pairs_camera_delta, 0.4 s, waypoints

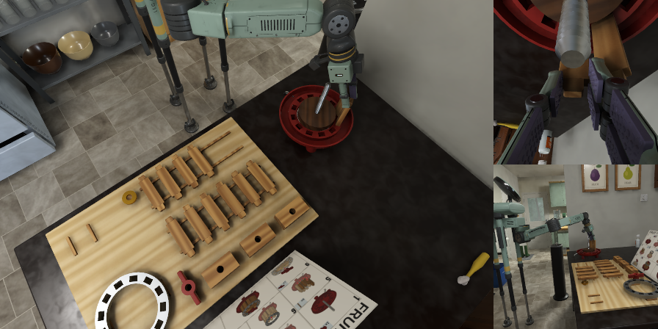R 287 -191 764, 37 53 76, 38 -84 39, 25. Base. Camera 1551, 0 -41 -91

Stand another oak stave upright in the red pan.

position x=-4 y=-7 z=-18 rotation rx=+0.5 ry=+0.5 rz=+2.2 grip=+1 | base forward=+0 left=+0 turn_left=+0.0
